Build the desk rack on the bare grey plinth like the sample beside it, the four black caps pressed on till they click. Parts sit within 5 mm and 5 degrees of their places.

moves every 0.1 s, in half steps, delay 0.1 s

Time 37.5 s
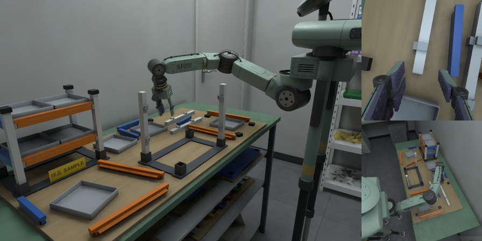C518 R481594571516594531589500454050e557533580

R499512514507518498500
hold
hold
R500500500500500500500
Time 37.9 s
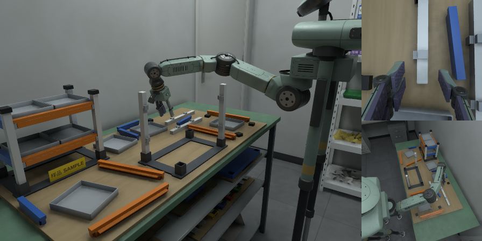C518 R481596574523592532581500442050e554536579

hold
R500504500500500500483
R503516500
R506530502e499506504
R505536504500502500500
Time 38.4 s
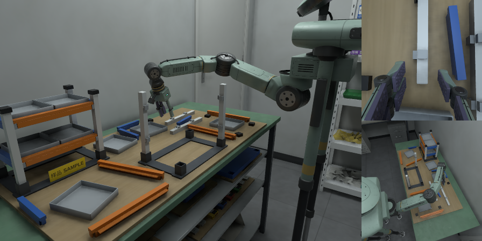C518 R481597574523592532581500442045e554536579

R502536501
R500530500
R500524500
R500512500
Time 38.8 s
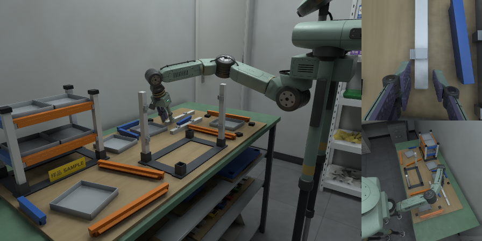C518 R481605574523592532581500441033e554539580

hold
R500500500
R500500500500500500477
hold
hold
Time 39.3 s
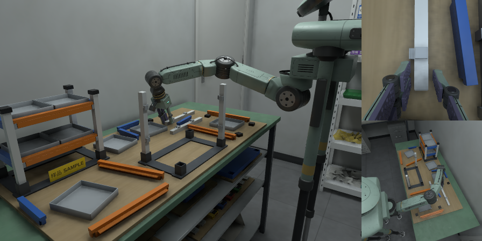C518 R482606574523592532581500441033e554540580

hold
hold
hold
hold
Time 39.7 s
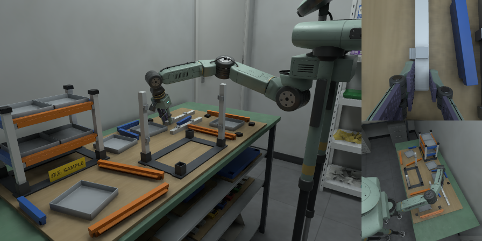C518 R481606574523592532581500441020e554540580

hold
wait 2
R500478500
R500454500497500500500
R498432499491500506500e516466502
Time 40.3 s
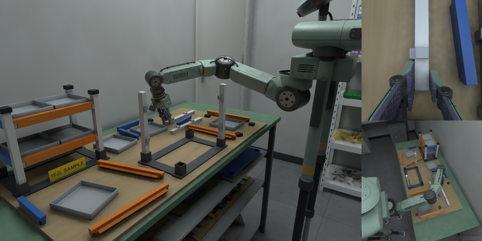C518 R481605574523592532581500441020e554539580

R497424498484500511500e526462509
R495418496477500518500e536464519
R495420494473500520500
R493424492470500523500
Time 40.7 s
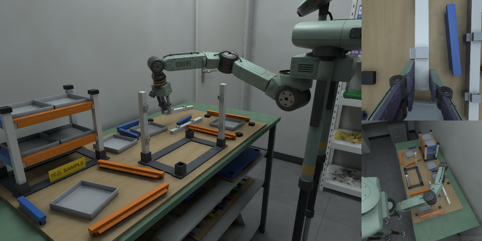C518 R481590574515596521581500441020e559532582

R490422493469500522500
R492424494469500522500
R490424493468500523500e533490522
R490426493468500523500e533492520
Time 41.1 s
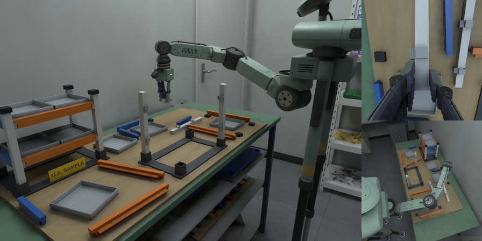C518 R479574572500600499581500441020e567530588

R492426491469500522500
R491430488469502522500
R489432484470500523500
R490436480469500524500
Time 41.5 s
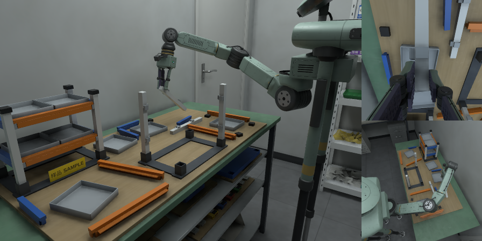C518 R477559570483596477581500441020e573530592

R490440473468500523500
R491448466469500522500e520518520
R490452457469500522500e520520520
R490460447468500523500
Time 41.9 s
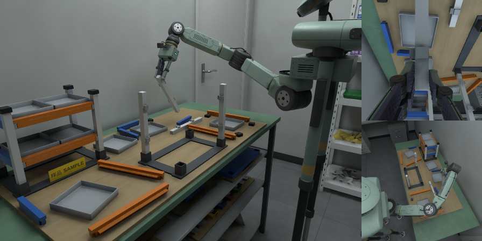C518 R475545564466582454581500441020e578534597

R492468441468500523500
R490474433468500523500
R492478424470500523500
R493484422470500523500e511550518
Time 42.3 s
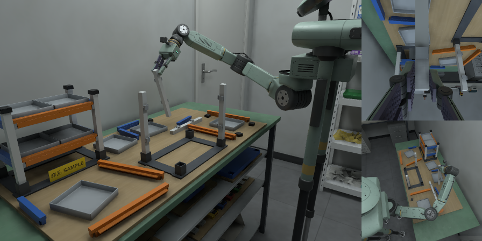C518 R473539553455566439581500441020e580541601

R494490428473500520500
R496496439476500515500
R496500455484500511500
R498500476492500507500
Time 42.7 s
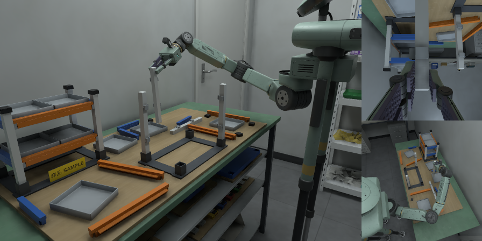C518 R472537538447546429580500441020e581551604

hold
hold
hold
hold
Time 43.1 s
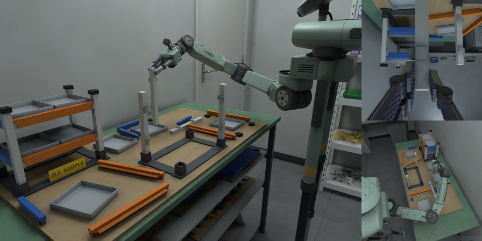C518 R472537535446542427580500441020e581553604

B499500500
B495503500
B487509500
B478515500
B469521500
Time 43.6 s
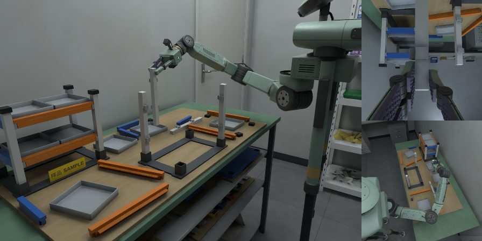C518 R472537534446542427580500441020e582553602

B461527500
B454532499
B449535499
B445537499
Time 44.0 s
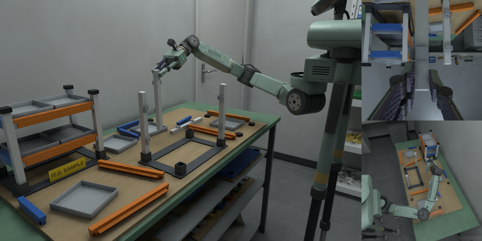C518 R478537516446542427580500441020e588553585

B442539499
B442540500
B442540500
B443539499
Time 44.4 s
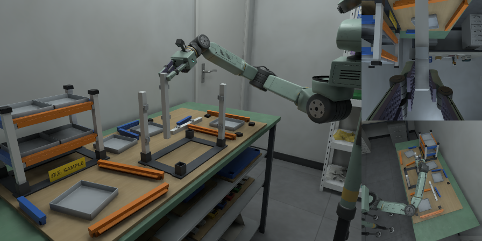C518 R488537490446542427580500440020e597553559

B448536499
B453532499
B459528500
B466523500
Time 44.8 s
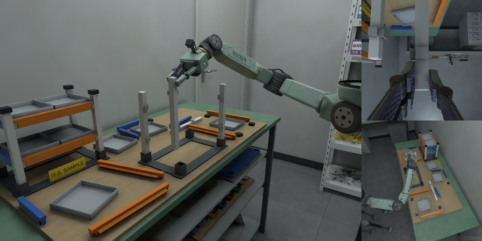C518 R496537465446543428580500440020e606553534

B474518500
B483511500
hold
hold
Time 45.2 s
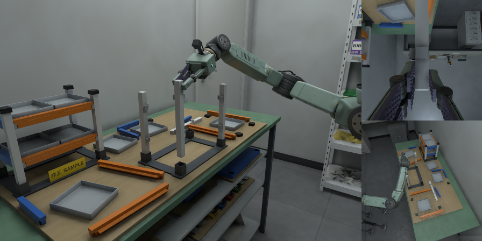C518 R501537451446543428580500440020e611553520

hold
hold
hold
hold
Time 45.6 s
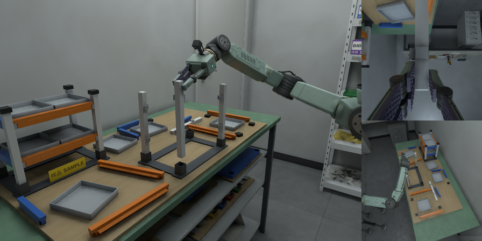C518 R501537452446542427580500440020e611553520

hold
R501502486496500502500
R503504472494500505500
R502506477495500504500
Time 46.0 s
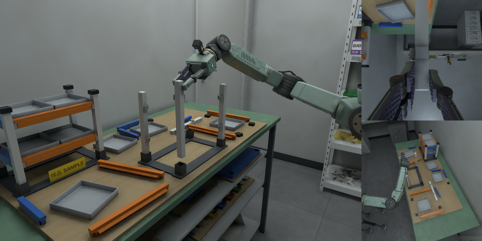C518 R501537451446542427580500440020e611553520

R502502491
hold
hold
hold
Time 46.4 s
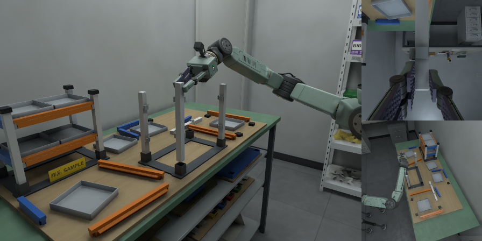C518 R501538448445539426580500440020e611555521

hold
R499500502
hold
R499500502
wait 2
R500508500
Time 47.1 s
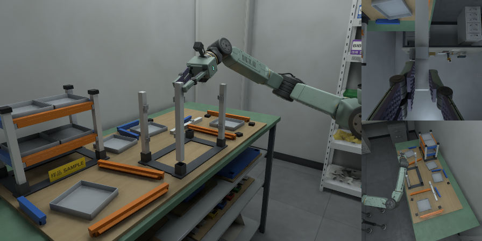C518 R501538448445539426580500440020e611555520

R500518500
R500524500
R502526501
R502528501
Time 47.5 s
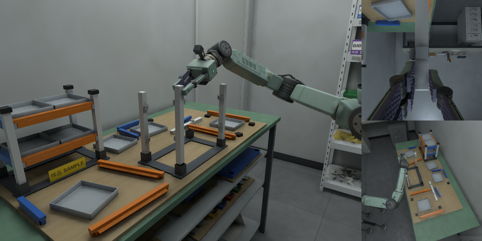C518 R501541448445539426580500440020e611557521

R500530500
R500532500
R500530500
R500518500
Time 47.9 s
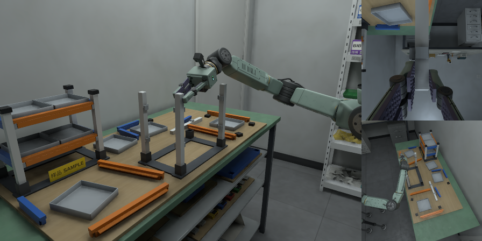C518 R501548448445539426580500440020e612562522

hold
hold
hold
hold
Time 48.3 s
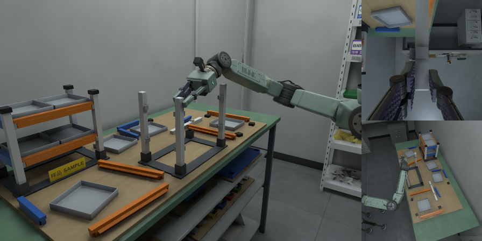C518 R501550448445539426580500440020e612563522

R500500500500500500522
hold
hold
hold
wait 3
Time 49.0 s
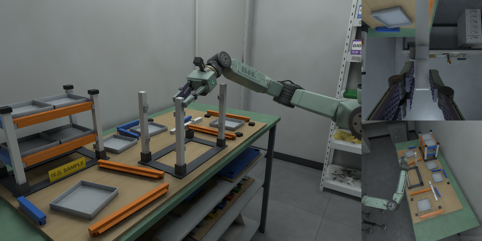C518 R501549448445539426580500440025e612563522

hold
hold
hold
R503498502
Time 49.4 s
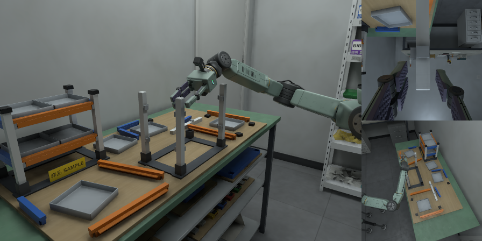C518 R501549448445539426580500440042e612563522

R511492516e514494505
R521484528e521490508
R523476532501500498500
R518468526502500497515
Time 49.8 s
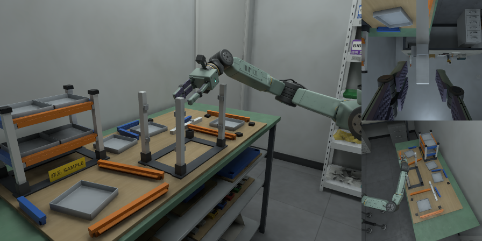C518 R504547452445539426580500440042e615562523

R499456504509500494500
R482444484516500489500
R468446459523502482500
R459460444526504479500
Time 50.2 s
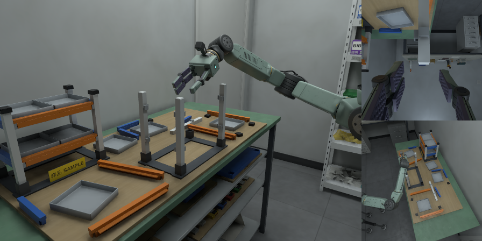C518 R503538452448548430580500440056e613553521

R455486434530504477500e431396428
R451512428530504477500e430414420
R452538424532504477500e428432413
R455558424532504477500e427454410
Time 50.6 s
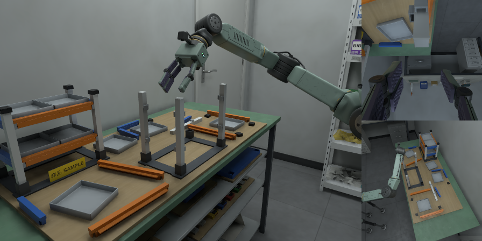C518 R494536438456569443579499438057e599532507

R460570430530502477500e431470413
R465580434530502477500
R469590442531504476500
R475596446531502476500
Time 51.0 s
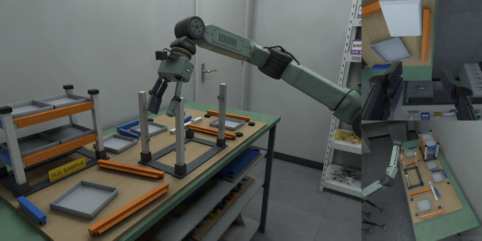C518 R486551424468586460578499437057e584526489

R482602457531502476500
R490602470530502477500e452522421
R499606482531502476500e460526427
R504606491530502477500e465530436
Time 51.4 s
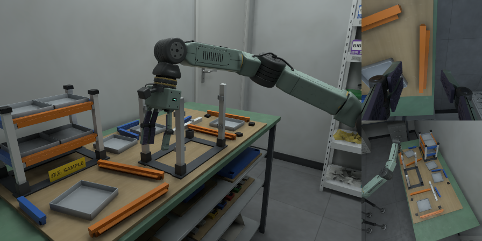C518 R483572416485597481577499436057e572529470

R510606500526502479500
R511596506522502484500
R511578506514502488500
R508554503508500493500
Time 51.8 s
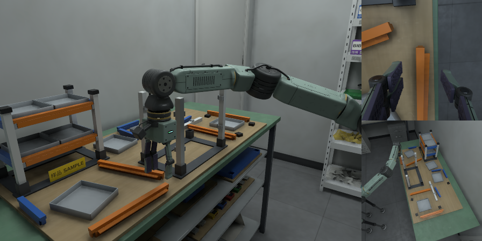C518 R485594416499600499576500435057e565538459

R503528502
hold
hold
hold
hold
